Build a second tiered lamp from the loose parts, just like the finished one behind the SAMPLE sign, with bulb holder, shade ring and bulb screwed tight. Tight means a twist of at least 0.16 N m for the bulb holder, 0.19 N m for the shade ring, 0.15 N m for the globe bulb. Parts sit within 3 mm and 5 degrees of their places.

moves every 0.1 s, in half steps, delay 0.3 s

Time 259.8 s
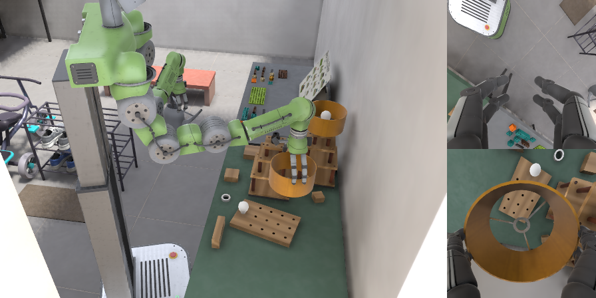C536 R568726541500600499494501600126t519411636i518591635m482591635r482410636e495677523 L446753688500600500447500585042t518529646i518471647m482471647r482529647e423712618

R485446615
R476456615
R471464616
R468476613
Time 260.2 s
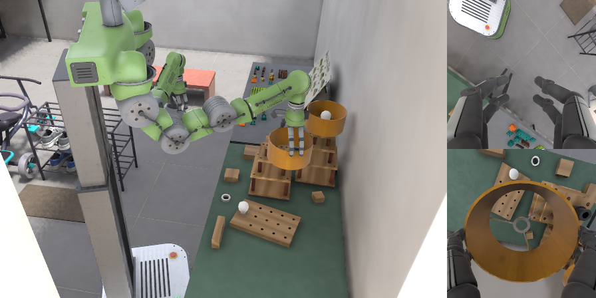C536 R567714564500600499495501600126t519411636i518591635m482591635r482410636e498665535 L446753688500600500447500585042t518529646i518471647m482471647r482529647e423713618

R469494596
R475512572
R484526538
R493526512
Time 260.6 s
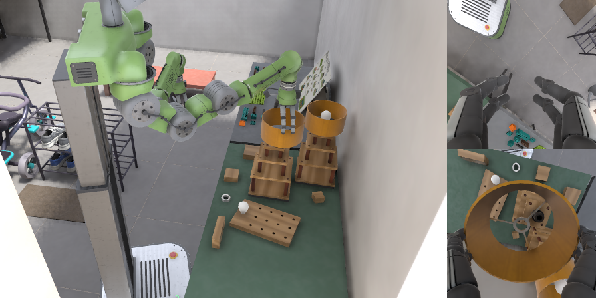C536 R561708591500600499495501600126t519411636i518591635m482591635r482410636e498659548 L446753688500600500447500585042t518529646i518471647m482471647r482529647e423713618

R497518497m501465513r501529511
hold
hold
hold
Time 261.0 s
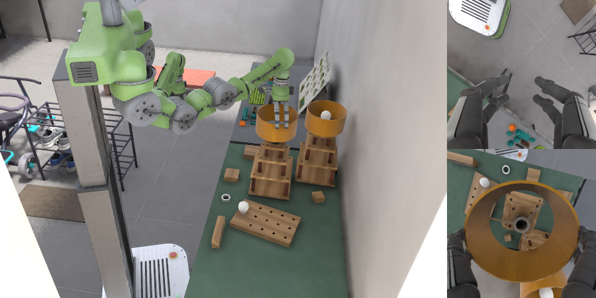C536 R559712597500600500495500600126t519411636i518591635m482591635r482410636e497662551 L446753688500600500447500585042t518529646i518471647m482471647r482529647e423713618

R498498499
hold
R499500496
R502506491
